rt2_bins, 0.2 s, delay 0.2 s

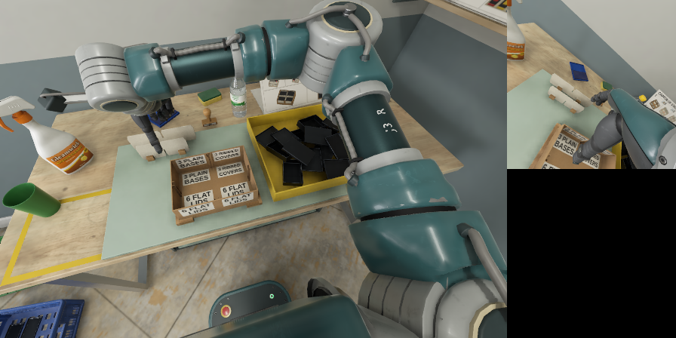R 528 117 226, 1 0 -100, 100 1 1, 96, tips 15 -12 123, 24 105 124, 6 106 125, -10 40 66, -22 39 60. Base. Camera 123 -20 576, 55 -15 -83, -26 -97 0

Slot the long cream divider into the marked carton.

0 156 134 112 127 128 128 77 128 135 128 128 123 128 128 122 128 128 128 128 128 128 128 128 128 128
